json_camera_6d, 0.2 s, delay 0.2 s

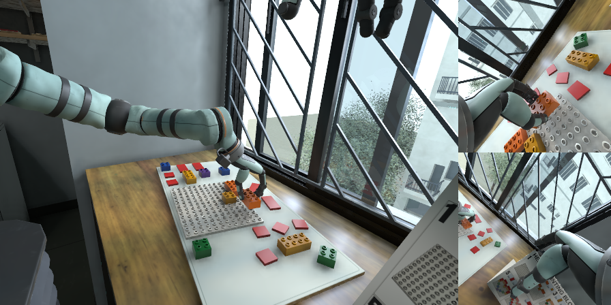R 86 -109 185, -6 94 33, 88 -11 47, 81, tips 13 -10 103, 18 89 104, 3 90 105. L 51 107 581, -6 94 33, -94 6 -33, 25, tips 13 -20 104, 19 -58 105, 4 -58 105. Camera 356, 5 -94 -33
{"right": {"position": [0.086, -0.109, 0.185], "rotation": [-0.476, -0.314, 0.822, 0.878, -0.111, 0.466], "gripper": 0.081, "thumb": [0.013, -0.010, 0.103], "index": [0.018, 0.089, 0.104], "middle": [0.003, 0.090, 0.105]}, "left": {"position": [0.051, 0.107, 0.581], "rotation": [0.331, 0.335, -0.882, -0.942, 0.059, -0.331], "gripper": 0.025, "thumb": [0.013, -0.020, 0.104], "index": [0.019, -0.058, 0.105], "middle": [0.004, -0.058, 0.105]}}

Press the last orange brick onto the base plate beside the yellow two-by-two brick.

{"right": {"position": [0.086, -0.109, 0.185], "rotation": [-0.476, -0.313, 0.822, 0.878, -0.111, 0.466], "gripper": 0.081, "thumb": [0.013, -0.010, 0.103], "index": [0.018, 0.089, 0.104], "middle": [0.003, 0.090, 0.105]}, "left": {"position": [0.052, 0.123, 0.613], "rotation": [0.323, 0.334, -0.885, -0.945, 0.060, -0.322], "gripper": 0.011, "thumb": [0.016, -0.052, 0.090], "index": [0.017, -0.040, 0.099], "middle": [0.005, -0.041, 0.098]}}
